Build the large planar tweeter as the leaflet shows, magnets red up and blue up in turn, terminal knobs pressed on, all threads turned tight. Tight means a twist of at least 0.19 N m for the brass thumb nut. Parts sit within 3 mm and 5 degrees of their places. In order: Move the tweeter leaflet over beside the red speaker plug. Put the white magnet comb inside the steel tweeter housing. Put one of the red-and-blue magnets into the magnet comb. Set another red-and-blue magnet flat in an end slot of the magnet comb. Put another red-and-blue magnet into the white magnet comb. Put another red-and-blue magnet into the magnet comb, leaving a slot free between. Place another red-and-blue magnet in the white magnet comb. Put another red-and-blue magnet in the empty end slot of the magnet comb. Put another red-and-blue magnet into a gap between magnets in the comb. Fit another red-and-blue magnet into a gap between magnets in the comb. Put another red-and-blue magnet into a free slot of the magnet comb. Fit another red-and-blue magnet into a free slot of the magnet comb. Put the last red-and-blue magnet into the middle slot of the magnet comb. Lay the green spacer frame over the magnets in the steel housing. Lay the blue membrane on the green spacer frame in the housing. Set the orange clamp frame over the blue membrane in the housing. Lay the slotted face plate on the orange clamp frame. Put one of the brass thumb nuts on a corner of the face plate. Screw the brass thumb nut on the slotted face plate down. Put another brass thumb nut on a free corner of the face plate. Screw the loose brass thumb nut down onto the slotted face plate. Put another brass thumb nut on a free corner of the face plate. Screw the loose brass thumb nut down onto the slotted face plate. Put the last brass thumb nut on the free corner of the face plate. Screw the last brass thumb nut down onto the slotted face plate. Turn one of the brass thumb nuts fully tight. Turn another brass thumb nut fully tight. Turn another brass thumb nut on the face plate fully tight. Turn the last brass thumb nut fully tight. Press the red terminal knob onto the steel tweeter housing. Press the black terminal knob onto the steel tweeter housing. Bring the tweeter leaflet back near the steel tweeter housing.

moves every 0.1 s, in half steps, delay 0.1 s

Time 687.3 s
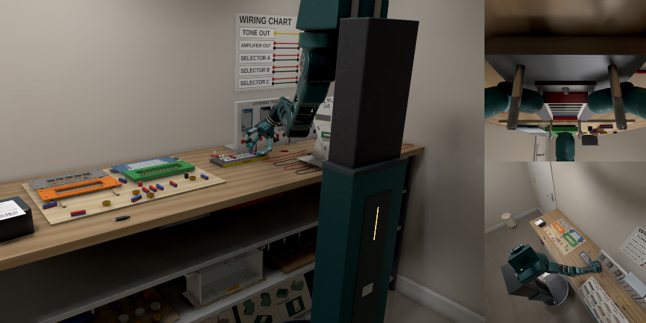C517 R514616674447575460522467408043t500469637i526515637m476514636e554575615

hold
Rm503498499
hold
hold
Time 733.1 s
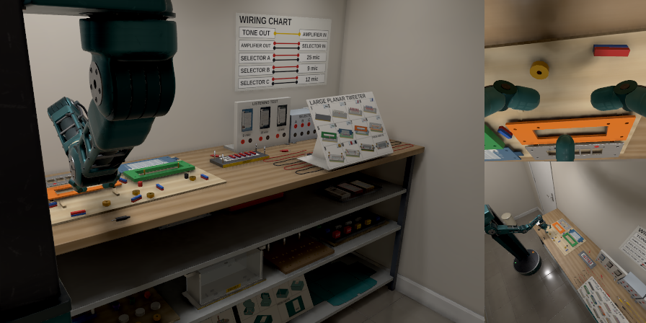C517 R389604526483594529402483495052t500466639i530517639m471517639e417566456

B468500496
B477500496
B486500498
hold
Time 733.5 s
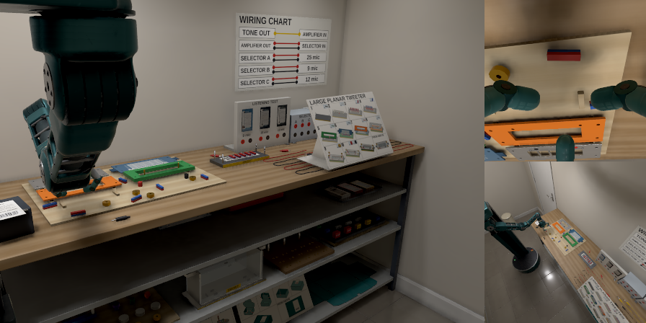C517 R381604520483594530401483496052t500466639i530517639m471517639e409566449

hold
hold
hold
hold
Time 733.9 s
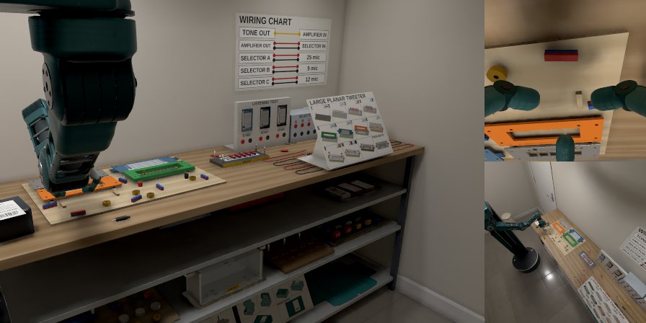C517 R382604520483594529402483496052t500466639i530517639m471517639e409566449

hold
hold
hold
R503520501
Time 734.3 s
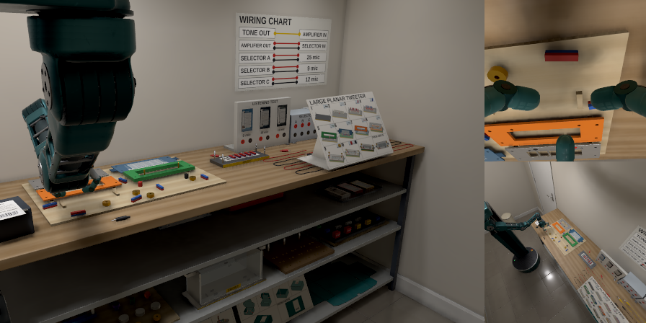C517 R382604520483594529401483496052t500466639i530517639m471517639e409565449

R504542502
R505554504
R503554505
R501548502
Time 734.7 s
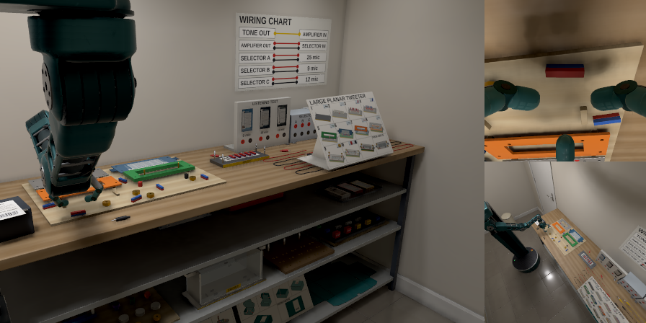C517 R383615521483594529401483496052t500466639i530517639m471517639e411567448

R500534500
R500518500
hold
hold
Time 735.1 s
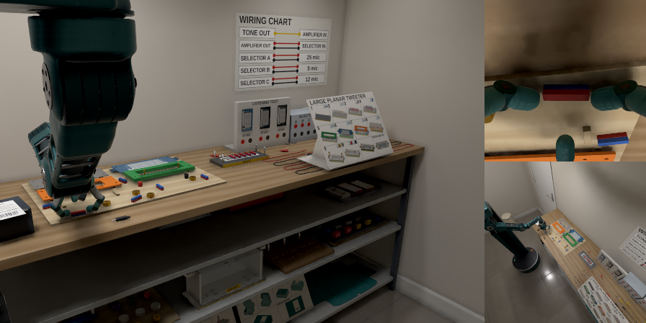C517 R382620521483594529401483496052t500466639i530517639m471517639e411568448

Rt500503498i497499498m503499498
Rt500509498i493496498m507496498
Rt500501499i499499500m501499500
Rt500501498i497498498m503498498
Rt500503497i494496496m505497497
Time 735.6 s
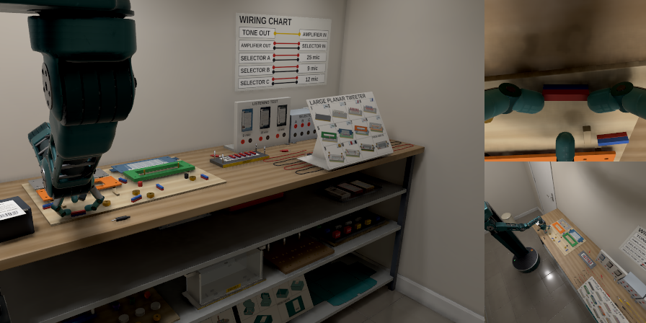C517 R383620521483594529401483496044t500469637i527515638m474515637e411568448

Rt500506496i492495495m508496495
hold
Rt500508497i491495495m504498498
hold
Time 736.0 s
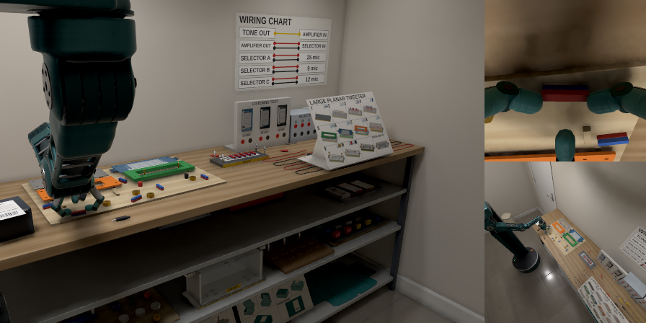C517 R382620521483594529401483496039t500469637i526515637m482511633e411568448

hold
R502472499t500508496
R502444499500496500500
R505428504497472495500
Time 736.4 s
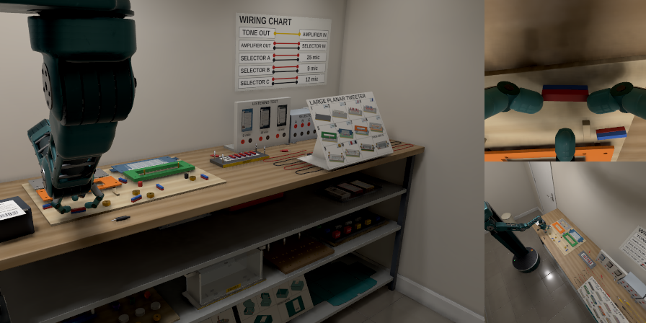C517 R383614521482594529402483495038t500469637i527515637m482510632e411568448

R512430507493446493500
R515452509493426493500
R518478510493414493500
R518494510495408496500
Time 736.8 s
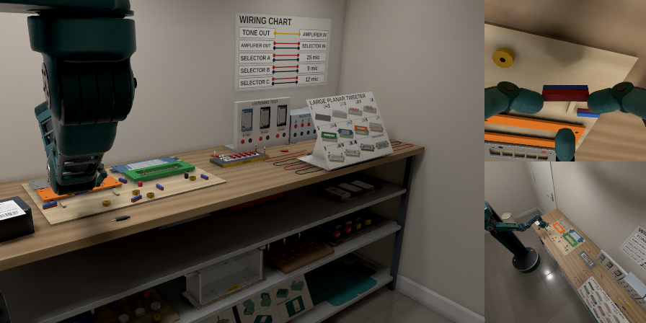C517 R385603522477596516412487455038t500469637i527515637m482510632e413567450

R518500510497408502500
R518500510497412507500
R517500511499418510500
R514500507502434511500
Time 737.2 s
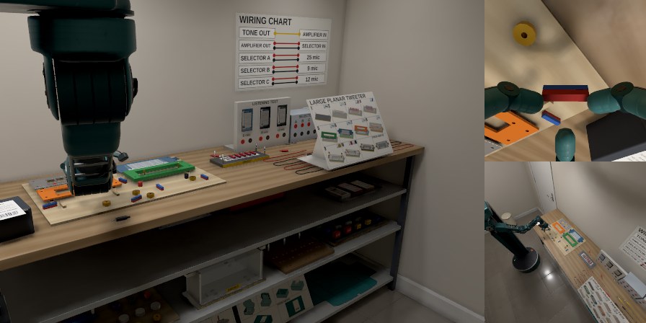C517 R389603524471595493467483407038t500469637i527515637m482510632e423568454

R510500505502452511500
R506500501502476506500
hold
R499500498500500500500
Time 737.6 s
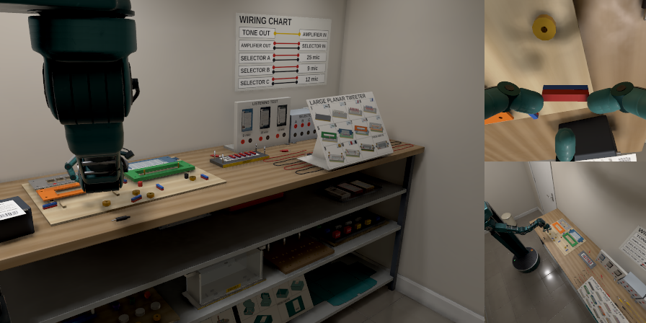C517 R390603524468594488489483402038t500469637i527515637m482510632e426568455

hold
hold
B505500502
B514500506
B524500510
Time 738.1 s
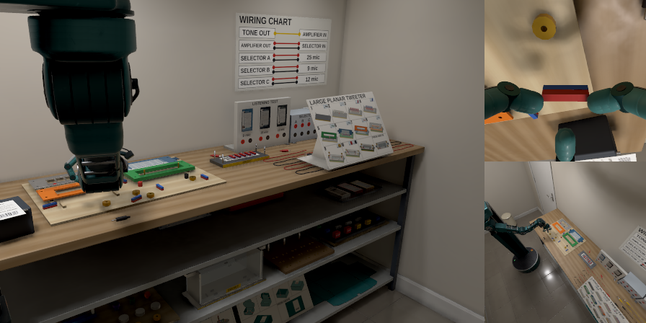C517 R390603525469594488489483402038t500469637i527515637m482510632e428568457

B534500513
B543501516
R505500504 B550501519
B557501521
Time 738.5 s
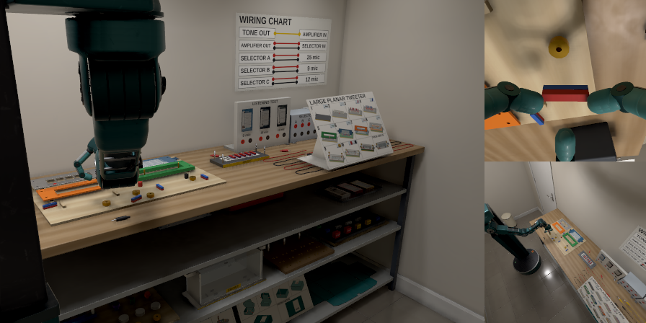C517 R396603533469594486493483402038t500469637i527515637m482510632e438568467

R500500500 B562501523
B565502526
B567502527
B568502525
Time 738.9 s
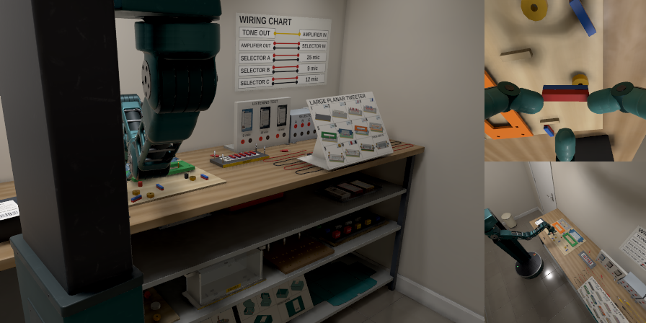C517 R406603546470594484501483401038t500469637i527515637m482510632e453568485

B567501525
B565501524
B561501524
B555501523
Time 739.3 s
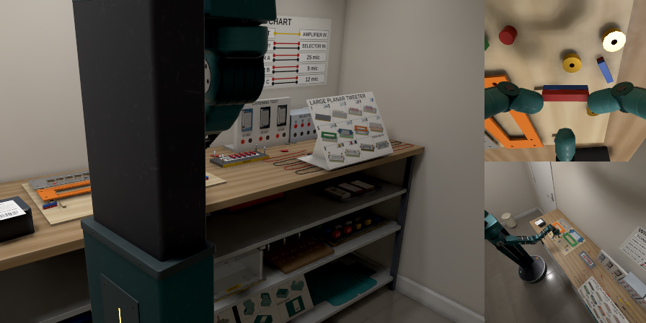C517 R417603563471594482508483402038t500469637i527515637m482510632e467568504

B548501519
B541501516
R499498498 B532501512
B522500508
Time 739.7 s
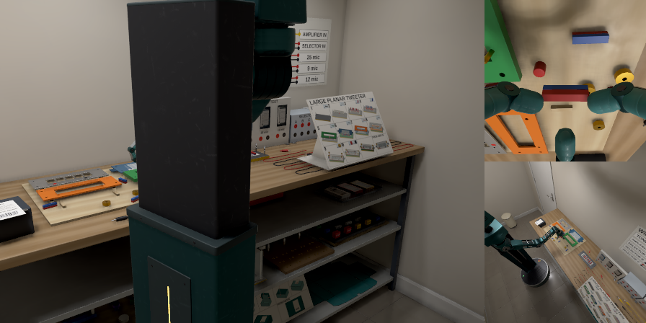C517 R422603574472594480514483402038t500469637i527515637m482510632e475568517

B512500503
B506500501
B508500501
B517500501
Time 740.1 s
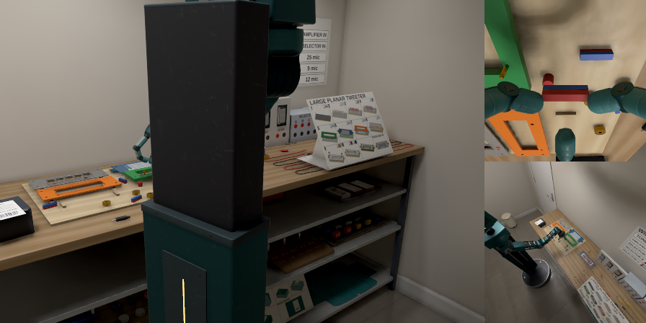C517 R424603577473594480515483403038t500469637i527515637m482510632e478568521

B528500500
B538500499
B546500499
B553500499
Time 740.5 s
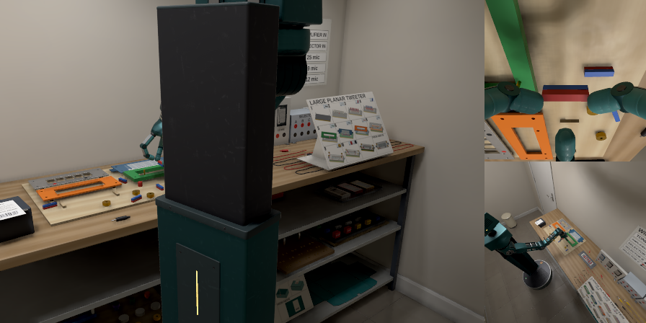C517 R432603587473594480515483403038t500469637i527515637m482510632e487568533

B559500499
B563500499
B566500498
B568500498
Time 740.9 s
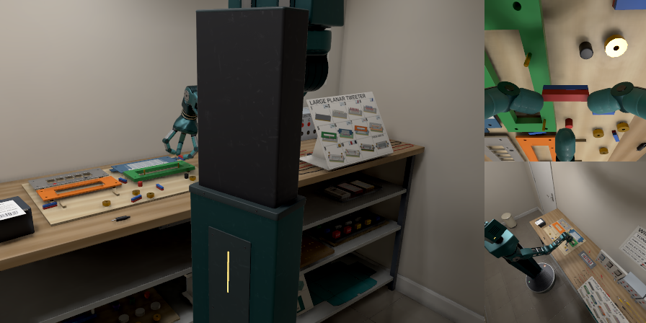C517 R449603608473594480514483402038t500469637i527515637m482510632e504568554

B568500499
B566500499
B563500499
B558500499
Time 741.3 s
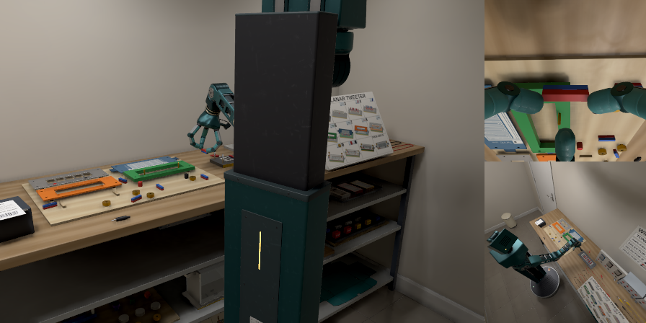C517 R468603632473594480514483402038t500469637i527515637m482510632e522568577

B552500499
B545500500
B537500500
B527500500
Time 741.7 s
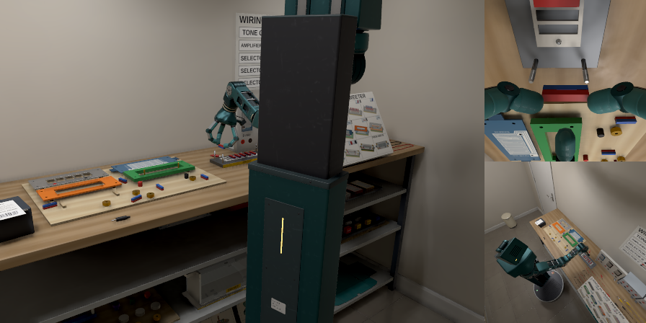C517 R482603649472594480514483402038t500469637i527515637m482510632e535568592

B517500500
B507500500
hold
hold
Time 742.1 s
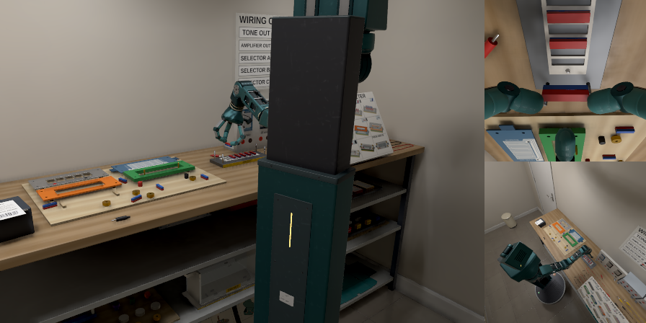C517 R486603654472594480514483402038t500469637i527515637m482510632e538568596

hold
hold
hold
R497524497501500497500
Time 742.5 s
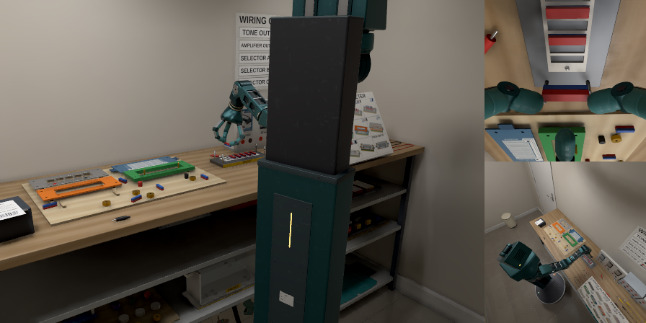C517 R485603653473594480514483402038t500469637i527515637m482510632e538568596

R493546492505500496500
R492552490505500496500
R496544493
R499526496502500499500
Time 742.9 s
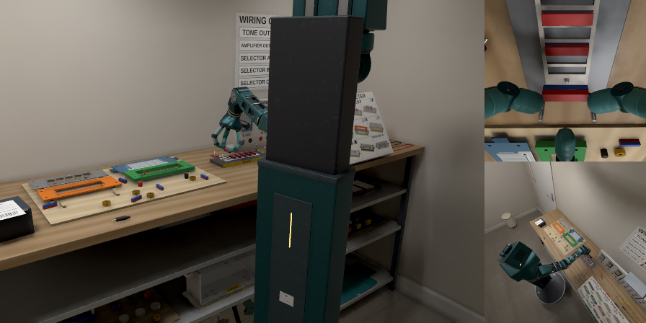C517 R484612652475595482514485402038t500469637i527515637m482510632e538572593

hold
R500500500
hold
R500500500
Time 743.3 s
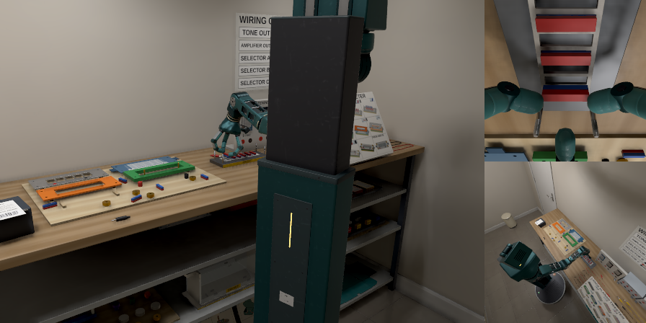C517 R484614652475595483514486402038t500469637i527515637m482510632e538572592

R500506500
R500512500499500498500
R500514500
R500512500
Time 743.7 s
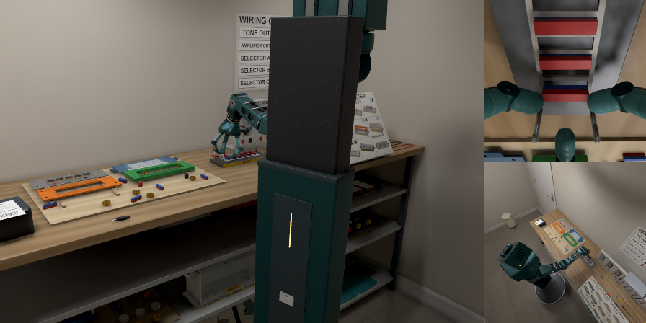C517 R484616652476595482514485402038t500469637i527515637m482510632e538572592

hold
hold
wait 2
R500502500
R500506500t500506497i493496497
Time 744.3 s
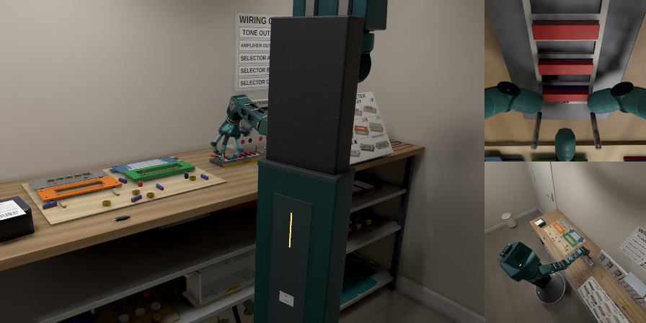C517 R484617652476595482513485402038t500469637i527515637m482510632e538572592

Rt500502499i498499499
Rt500499501i501500500
Rt500498502i501501500m499501500
Ri502501500m498501500
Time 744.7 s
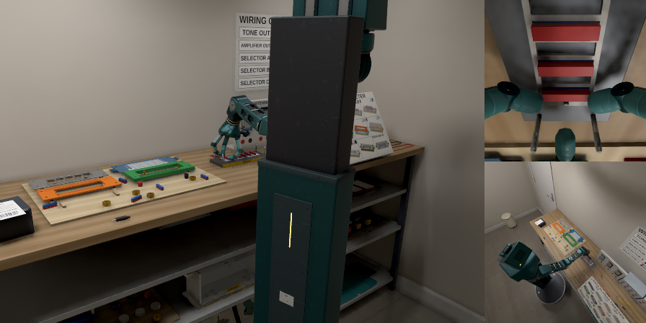C517 R484618652476595482513485402039t500469638i527516637m482510632e538572592

Rt500498503i503502503m495503501
Rt500499501m492505503
Rt500499500i501501502m491505506
hold
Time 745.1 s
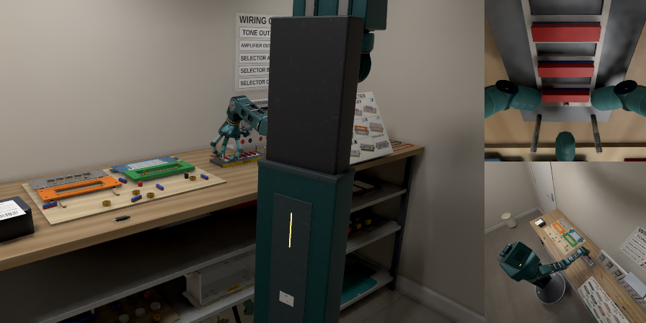C517 R484618652476595483513485402048t500467640i530517639m475515636e538572592

hold
R500498500
R500492500i501500500
R500484500
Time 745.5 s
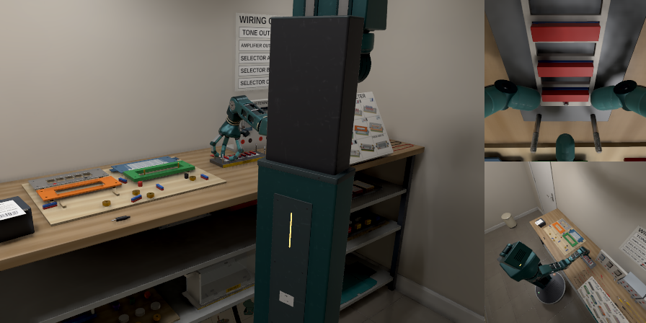C517 R484618652476595482513485402050t500466639i530517640m472516638e538572592

hold
Rm499501501
hold
R500498500t500499500
R499494498
